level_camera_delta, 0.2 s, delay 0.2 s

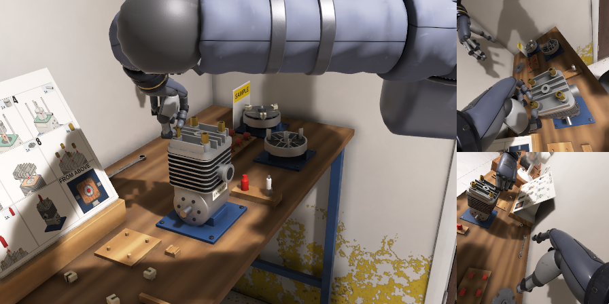R -114 288 1237, 0 100 0, -69 0 -73, 96, tips 15 -12 123, 24 104 125, 7 106 125, -10 40 66, -21 39 59. L -108 380 902, 0 100 1, -26 1 -97, 13, tips 17 -27 106, 18 -67 108, 6 -43 74, -10 -40 66, -21 -39 60. Base. Camera 1380, -1 42 91, 100 1 0

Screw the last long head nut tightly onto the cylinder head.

R500500500t500500500i500502499m500500500r500500500l500500500 L500500500500500500492t500495500i500505500m500500500r500500500l501501499 B500500500
